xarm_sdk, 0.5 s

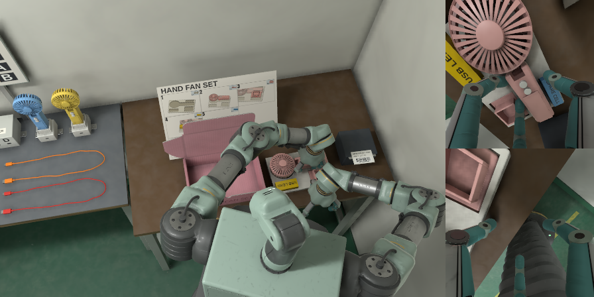R 400 -135 816, 0 0 -100, -89 -45 0, 88, tips 0 -52 147, 45 26 146, -45 26 146. L 538 -70 833, 6 3 -100, 89 44 7, 59, tips 0 52 147, 26 -15 147, -26 -15 146. Base. Camera -211 51 2299, 44 12 -89, 25 -97 0
right.set_servo_cartesian([400.0, -134.9, 816.4, 180.0, -0.1, -63.3])
right.set_gripper_position(525)
right.move_thumb(0.0, -52.2, 146.8)
right.move_index(44.5, 25.8, 146.2)
right.move_middle(-45.0, 26.1, 146.5)
left.set_servo_cartesian([537.5, -70.0, 833.3, 175.9, 0.0, 116.4])
left.set_gripper_position(353)
left.move_thumb(0.0, 52.5, 146.7)
left.move_index(26.0, -14.9, 146.7)
left.move_middle(-26.1, -15.0, 146.4)
base.move(0.0, 0.0, 0.0)

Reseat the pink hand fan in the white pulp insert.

right.set_servo_cartesian([399.9, -134.9, 816.5, 180.0, -0.1, -63.3])
right.set_gripper_position(527)
right.move_thumb(0.0, -52.4, 146.8)
right.move_index(44.8, 26.1, 146.3)
right.move_middle(-45.3, 26.2, 146.5)
left.set_servo_cartesian([537.7, -69.8, 833.2, 175.9, 0.0, 116.5])
left.set_gripper_position(289)
left.move_thumb(0.0, 33.4, 151.0)
left.move_index(26.0, -14.8, 146.8)
left.move_middle(-26.6, -15.2, 147.0)
